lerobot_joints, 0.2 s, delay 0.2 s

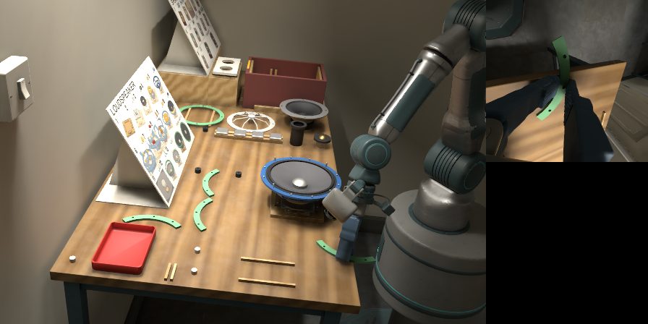R joints -59 9 133 34 23 27, 214 404 14, -2 38 -93, -2 93 38, 15. Torso joints 15. Base. Camera 70 1373 762, 35 -80 -49, -90 -44 8
{"j1.pos": -58.7, "j2.pos": 8.8, "j3.pos": 133.3, "j4.pos": 33.7, "j5.pos": 22.7, "j6.pos": 27.5, "grip.pos": 17, "t1.pos": 14.8, "forward.pos": 0.0, "left.pos": 0.0, "turn_left.pos": 0.0}

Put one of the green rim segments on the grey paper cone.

{"j1.pos": -58.6, "j2.pos": 8.5, "j3.pos": 133.4, "j4.pos": 34.0, "j5.pos": 22.7, "j6.pos": 27.1, "grip.pos": 19, "t1.pos": 14.9, "forward.pos": 0.0, "left.pos": 0.0, "turn_left.pos": 0.0}
